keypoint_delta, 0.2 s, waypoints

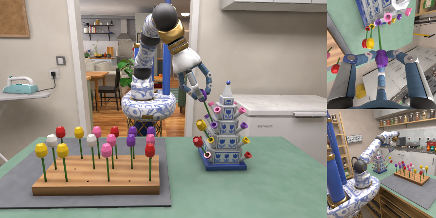R 121 137 635, 47 88 1, 68 -36 -64, 27, tips 0 -22 146, 18 11 146, -19 11 146. Base. Camera 452, 0 28 96, 100 -1 0

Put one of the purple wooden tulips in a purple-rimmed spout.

R505510507511495488491504507t500507498i490494496m510495496 B500500500
